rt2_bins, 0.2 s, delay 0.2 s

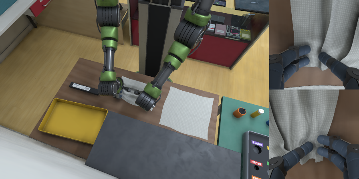R 353 -121 16, -10 1 -99, 99 -6 -10, 6, tips 0 -10 143, 12 14 144, -12 12 144. L 367 68 18, -10 0 -99, -99 6 10, 14, tips 0 16 145, 12 -15 146, -12 -15 146. Base. Camera 763 120 902, -45 -16 -88, -29 96 -2

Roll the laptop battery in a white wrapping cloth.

0 133 128 127 128 128 128 223 128 128 128 128 129 129 128 128 128 132 128 128 128 128 128 224 128 128 128 128 128 128 128 128 128 128 128 128
